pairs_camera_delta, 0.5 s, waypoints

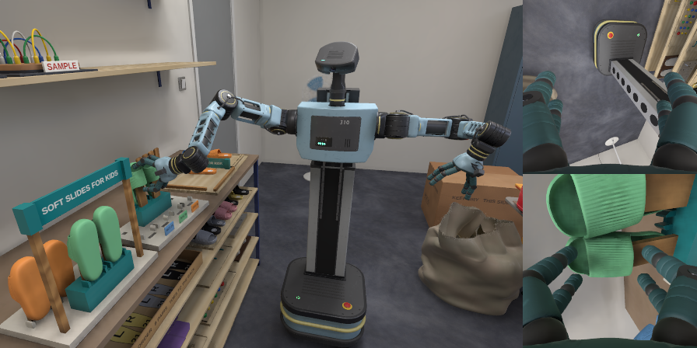R -409 8 1081, -89 25 39, 34 92 18, 68, tips 19 -42 131, 19 42 131, -19 42 131, -19 -42 131. L 671 45 1101, -31 78 54, -92 -38 3, 112, tips 19 66 131, 19 -66 131, -19 -66 131, -19 66 131. Base. Camera 594, -2 -93 -37

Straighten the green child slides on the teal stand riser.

R: position x=-11 y=+2 z=+6 rotation rx=+0.0 ry=+0.0 rz=+0.0 grip=-2 thumb thumb_x=+0 thumb_y=+3 thumb_z=+0 index index_x=+0 index_y=-3 index_z=+0 middle middle_x=+0 middle_y=-3 middle_z=+0 ring ring_x=+0 ring_y=+3 ring_z=+0 | L: position x=+0 y=+0 z=+0 rotation rx=-0.1 ry=+0.0 rz=+0.0 | base forward=+0 left=+0 turn_left=+0.0
